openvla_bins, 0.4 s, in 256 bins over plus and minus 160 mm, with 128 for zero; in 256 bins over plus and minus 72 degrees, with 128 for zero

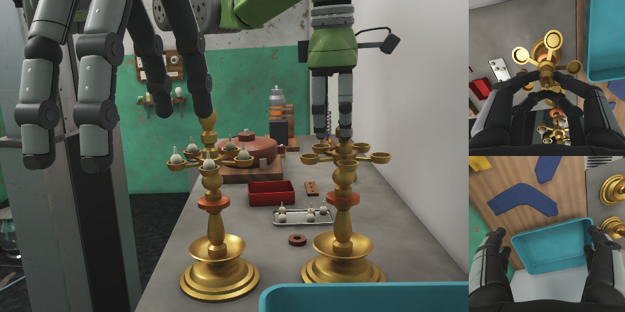R -66 -25 291, 6 96 27, 31 -27 91, 126, tips 18 -74 147, 18 74 147, -18 74 147, -18 -74 147. L 149 -39 638, 7 96 26, -26 27 -93, 17, tips 18 16 144, 18 -17 144, -18 -4 145, -18 4 145. Base. Camera 391, -6 -96 -27

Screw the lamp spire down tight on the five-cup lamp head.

128 128 128 128 128 128 255 128 128 128 128 128 128 128 128 128 128 128 128 128 127 131 128 144 133 4 128 128 128 128 128 128 128 128 128 128 128 128 128 128 128
